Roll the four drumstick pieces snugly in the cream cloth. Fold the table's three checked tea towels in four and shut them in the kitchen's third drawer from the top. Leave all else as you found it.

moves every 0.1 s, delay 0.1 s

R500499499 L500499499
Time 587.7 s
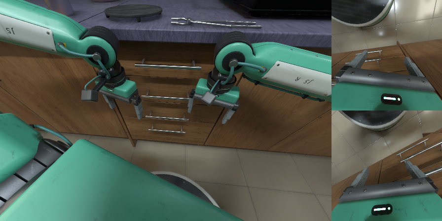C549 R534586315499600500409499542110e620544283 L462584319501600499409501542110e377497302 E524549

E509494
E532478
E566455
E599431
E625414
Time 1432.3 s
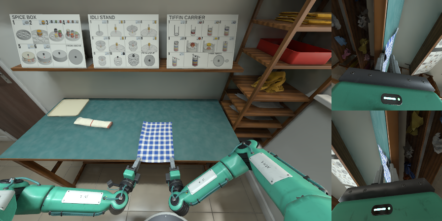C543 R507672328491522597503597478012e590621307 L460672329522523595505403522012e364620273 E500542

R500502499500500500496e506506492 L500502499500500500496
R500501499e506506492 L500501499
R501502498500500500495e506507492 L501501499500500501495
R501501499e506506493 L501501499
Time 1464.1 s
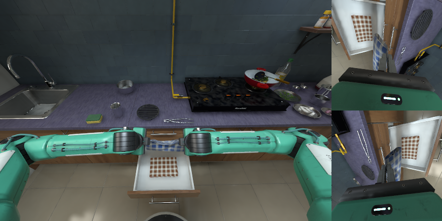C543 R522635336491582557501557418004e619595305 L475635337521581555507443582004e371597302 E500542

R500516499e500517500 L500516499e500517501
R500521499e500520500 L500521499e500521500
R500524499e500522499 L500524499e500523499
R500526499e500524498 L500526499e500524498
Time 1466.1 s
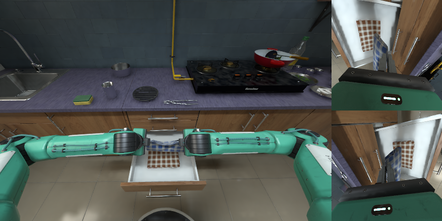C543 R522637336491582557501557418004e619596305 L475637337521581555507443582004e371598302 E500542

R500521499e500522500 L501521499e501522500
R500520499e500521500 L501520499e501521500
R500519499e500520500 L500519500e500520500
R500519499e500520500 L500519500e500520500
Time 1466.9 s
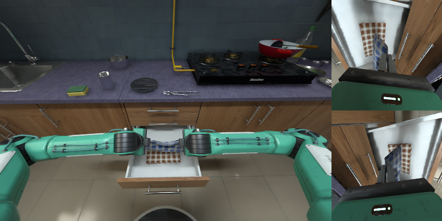C543 R521637336491582557501557418004e619596305 L475637337521581555507443582004e371598302 E500542

R500519499e500520500 L500519499e500520500
R500518500e500519500 L500518499e500520500
R500518499e500519500 L500518499e500519501
R500515499e500518501 L500515500e500518501
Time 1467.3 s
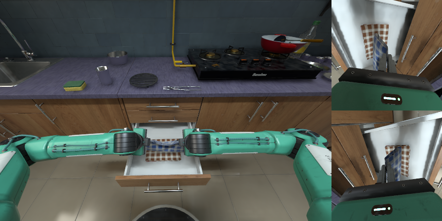C543 R521637336491582557501557418004e619596305 L475637337521581555507443582004e371598302 E500542

R500512499e500515502 L500512500e500516502
R500508500e500510501 L500508499e500511501
hold
hold
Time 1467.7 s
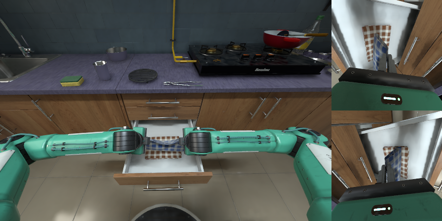C543 R521635336491582557501557418004e619595305 L475635337521581555507443582004e371597302 E500542

hold
hold
hold
R498500514501500500500 L498500514501500500500
R496501528502499500500 L496500528502499500500
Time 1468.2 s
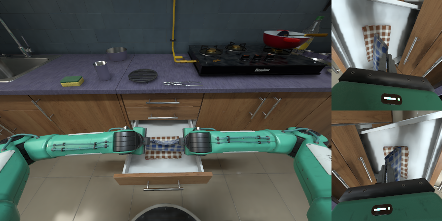C543 R521635337491582557502558418004e619595306 L475635338521581555507443582004e371597303 E500542

R495501536 L494500535502499500500
R495500535502499500500 L495500534502499500500
R495499535 L495500534502499500500
R495499535502499500500 L495500534503499500500
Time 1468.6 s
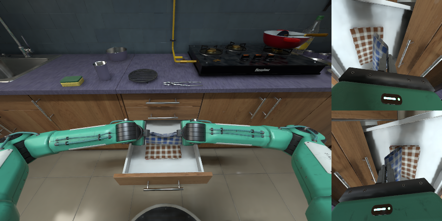C543 R520636352490580559502559420004e617594308 L473636352520580557506441580004e371595303 E500542

R495500535502499500500 L494499534
R495501534503499500500e491496508 L495500533502499500500
R497505526 L497505526
R500510518 L499510518501500499500
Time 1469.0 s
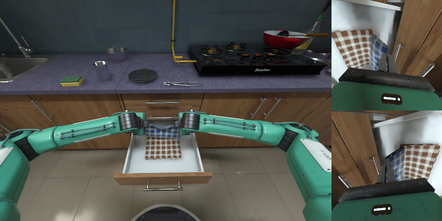C543 R518636367490579561503562421004e613592311 L471636367519578559505439579004e372594305 E500542

R500512514 L499513514e503502502
R500512512 L500513512501500500500
R500511505 L500510505
R500509497499500500500 L500508496499500500500
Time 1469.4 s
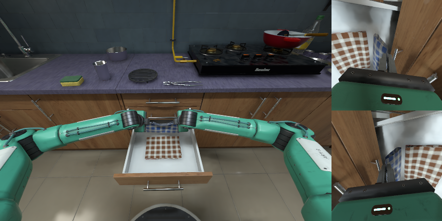C543 R518642373490579561504562421004e612594311 L471642372520578560505438578004e374595305 E500542

R500506492 L500506492
R500506491499500500500 L500507491499500500500
R501506488499500500500 L501507488499500500500
R501506484499500500500 L501506484499500500500
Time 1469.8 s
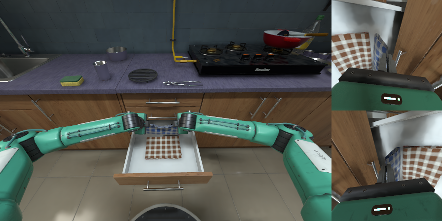C543 R518645370490579560503560420004e612596310 L471645370520578559505439579004e373597304 E500542

R500505481499500500500 L501505482499500500500
R500506481498500500500 L500505481499500500500
R500510481498500500500 L500509480498500500500
R501514480498500500500 L500514479497500500500
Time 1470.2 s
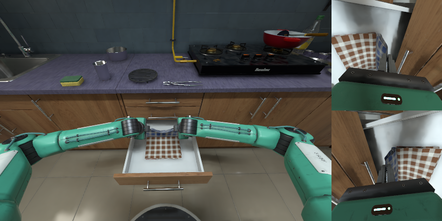C543 R518648362489581558503559419004e614598308 L471648362520579557505441580004e371599302 E500542

R501515479498500500500 L500515479
R501515479497500500500 L500515480498500500500
R500515482e500506496 L501515483498500500500
R500515486498500499500 L501516486498499500500
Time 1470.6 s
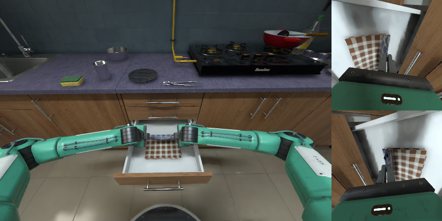C543 R518654354489583555503556417004e615602305 L471654354520581555505443582004e371603299 E500542

R500516487 L501515487498500500500
R501516488498500500500 L500515488498500500500
R501514488 L500515488
R501515488498500500500 L500515488498500500500
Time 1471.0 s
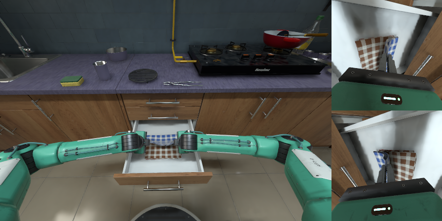C543 R518661349490584553503554416004e615605303 L471661349520583552505446584004e371606297 E500542

R500517489 L500516489498500500500
R500517490498500500500 L500517490498500500500
R500518490497500500500 L501519490498500500500
R500517491 L500518491498500500500e502505498
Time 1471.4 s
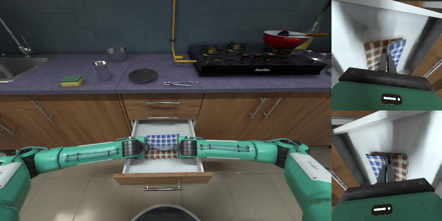C543 R518669344490585551503551414004e614609301 L471669344520584550505448585004e371610294 E500542

R500513492 L500513493
R500508494501500500500 L500507494501500500500
R500503497 L500503496
L500501498
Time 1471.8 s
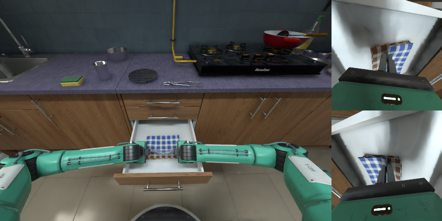C543 R518674342490586551503551414004e614612300 L471674342520584550505448585004e371611293 E500542

hold
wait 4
L500498500
hold
hold
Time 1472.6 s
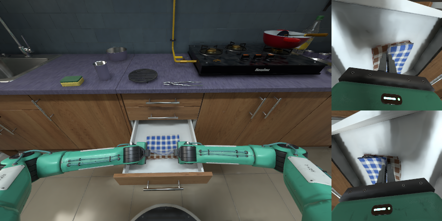C543 R518674342490586551503551414004e614612300 L471674342520584550505448585004e371611293 E500542

hold
R501500497 L500499497
R501500494 L500499494499500500500
R500500492499499500500 L500499492
R500499493 L501500493499500500500
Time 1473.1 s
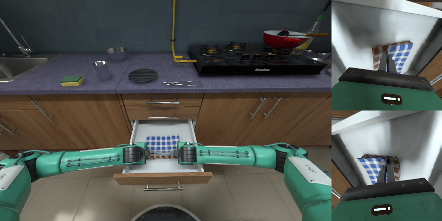C543 R518674340490586551503551414004e614612299 L471674340520585549506449586004e371611293 E500542

R500499496499500500500 L500500496
R500499498
hold
hold
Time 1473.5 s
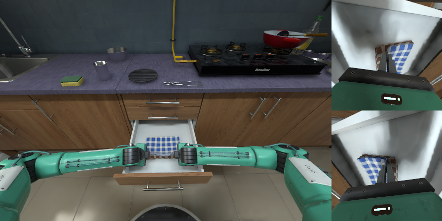C543 R518674339490586550503550413004e614612299 L471674339520585549506449586004e371611293 E500542

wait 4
R500499500500500500514 L501499499500500500514
hold
hold
hold
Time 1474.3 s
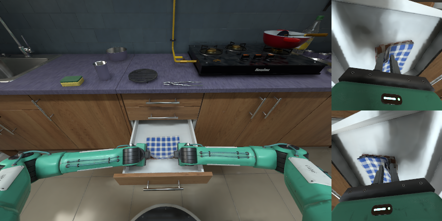C543 R518674339490586549503550413018e614612299 L471674339520585549506449586018e371611293 E500542

R500499499
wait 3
R500496496500500500503 L500496496499500500503
R500492492499500500506 L500493492499500500506
R500490491e502495503 L500490491
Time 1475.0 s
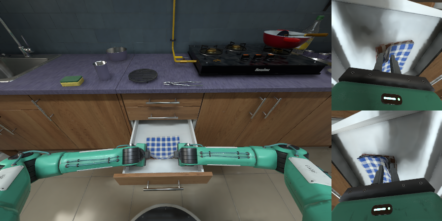C543 R518673337490587549503549413024e615612299 L471672337520586548506450587024e370611293 E500542

R500490491499500500503 L500490491499500500503
R500485493500500500500 L500485493500500500500
R500479494502500500503 L500479495502500500503
R500476496 L500476496
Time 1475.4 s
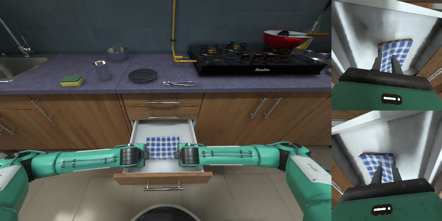C543 R518666335490586549503550413030e616609300 L471666335520585548506450586030e369609293 E500542

R500477496502500500500 L500477496502499500500
R500486497 L501485497
R501495499 L501494498501500500500
R500499500 L500499500
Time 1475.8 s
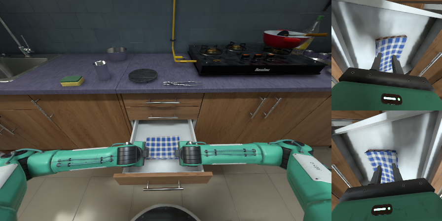C543 R518660334490585551503551414030e616608301 L471660334520584550505448585030e369608293 E500542

hold
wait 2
R500497499 L500498499e500495502
R500492499e500491501 L500492499e500490502
R500485499e500484501 L500484499e500484500
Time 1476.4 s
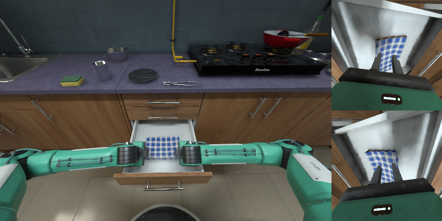C543 R518660334490586551503551414030e616607301 L471660334520584550505448585030e368606294 E500542

R500478499e500479500 L500478499e500480500
R500473499e500476501 L501473499e500477501
R501473500e500476501 L501473500e500477501
R501475500e500477500 L500475500e500477501
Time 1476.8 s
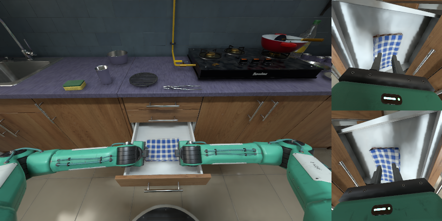C543 R518659334490585551503551414030e616605302 L471659334520584550505448585030e368606294 E500542

R500477499e500479500 L500477499e500478500
R500478499e500479500 L500478499e500478500
R500479500e500479500 L500479499e500479500
R500479500e500479500 L500479500e500479500
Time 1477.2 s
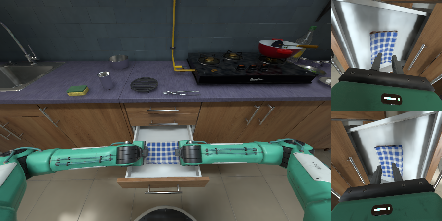C543 R518658334490585551503551414030e616606301 L471658334520584550505448585030e368605294 E500542

R500480499e500479500 L500480500e500479500
R500483499e500481499 L500483499e501481499
R500490499e500487499 L500490499e501487499
R500497499
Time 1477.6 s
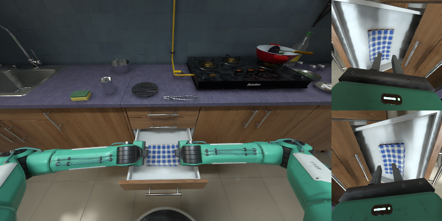C543 R518660334490585551503551414030e616607301 L471660334520584550505448585030e368607294 E500542

hold
hold
hold
R499499497502500500492 L499498499500500500503
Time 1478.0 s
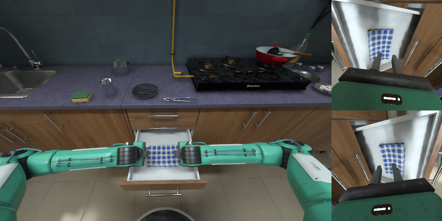C543 R518661333490586551503551414030e616607301 L471660334520584550505448585030e368607293 E500542

R494502485507499498500 L491496499
R488505471513499497486 L482494499
R485507463517499497500 L476493499
R485507463518498497495 L476493499500500500503
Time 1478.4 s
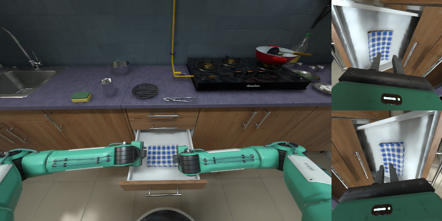C543 R514663324492577564506564424016e610616300 L465659334520584550505448585033e363604290 E500542

R487510467516498499500 L479494499
R489514471513497501497e485522492 L482495500
R491517474512497502500e488519491 L483495500
R491517475512497502495e488519489 L482494500500500500504
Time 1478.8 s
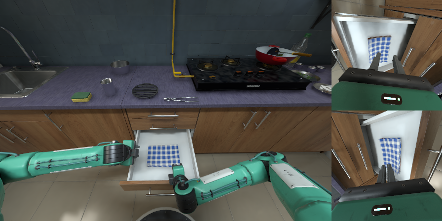C543 R509667313490564576509577437005e603626296 L457657334520584550505448585036e356598284 E500542

R491518474512497502500e487519487 L482494500
R491518474511497502500e486519488 L484495500
R493520479510498502500e490520483 L490496500
R495522484510499502500e496523474
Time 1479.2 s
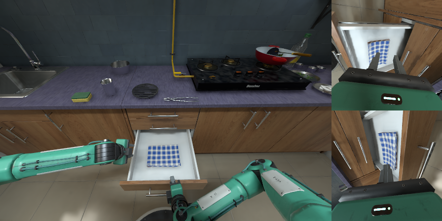C543 R505676301485548586508588453000e598634290 L450655334520584550505448586040e352594279 E500542

R497523486510500502500e498523470
R497523487509500502500e499521469
R497522493507499501500e498515477
R498521498505499501500e496509488
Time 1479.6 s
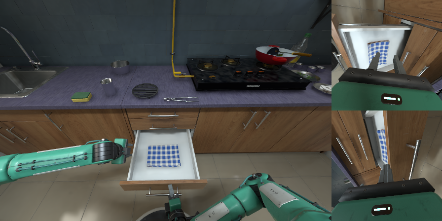C543 R503685297484537591506593463000e596643278 L450655334520584550505448586040e351594279 E500542

R499521502505500501500e494506495
R500520502504500501500e493505496
R500512501
R501503500501500500500
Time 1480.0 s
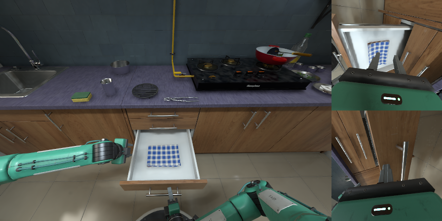C543 R503694297483531594506595470000e594645276 L450655334520584550505448586040e351594279 E500542

hold
hold
hold
hold
R500500505
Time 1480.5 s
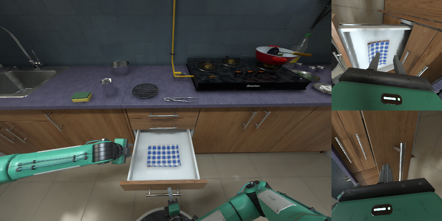C543 R503694297483530594506595470000e594645276 L450655334520584550505448586040e351594279 E500542

R500500509501500500500
R500500512
R500501512501500501500
R500501515
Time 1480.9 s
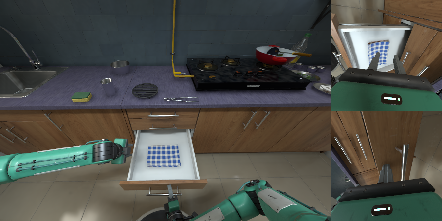C543 R502694302483529594505596471000e594644278 L450655334520584550505448586040e351594279 E500542

R500500519500501500500
R500500521e498495510
R500500522500501500500e497494511
R499500524501501500500e497494511
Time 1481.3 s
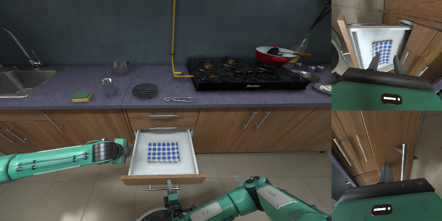C543 R502694310484529594505596472000e594642281 L450655334520584550505448586040e351594279 E500542

R499500526501502500500
R499500528
R499499528
R498499528501501500500
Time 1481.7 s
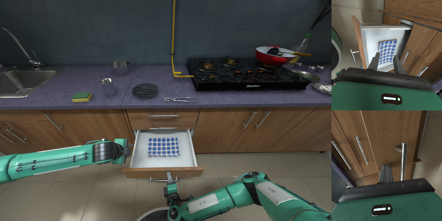C543 R502695321486528595504596472000e593640285 L450655334520584550505448586040e351594279 E500542

R498499528e495494512
R498499528501501501500e495493513
R499499527
R499499527501501500500
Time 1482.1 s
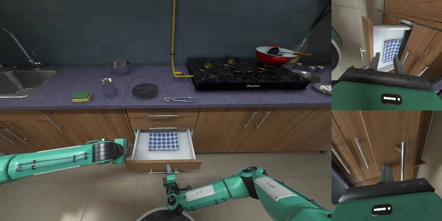C543 R502695333488527596503596473000e591638289 L450655334520584550505448586040e351594279 E500542

R499499528501501500500
R498499528501501500500
R498498528501501500500e492494511
R498498526501501500500e492494511
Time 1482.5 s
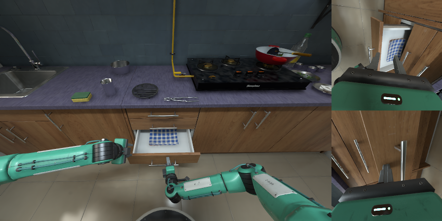C543 R501695345489526596503597474000e589636292 L450655334520584550505448586040e351594279 E500542

R499499526501501500500e493495509
R499499526501501500500e493496508
R499499526e492496508
R498499526501501500500e492496508
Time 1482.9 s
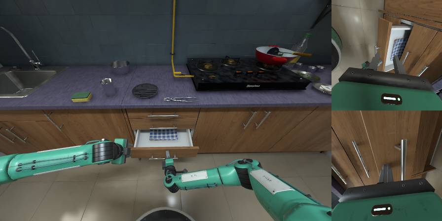C543 R501695356491525596503597475000e586634296 L450655334520584550505448586040e351594279 E500542

R499499526e491496508
R499499526501501500500e491496508
R499499526e490496507
R499499526e490496507
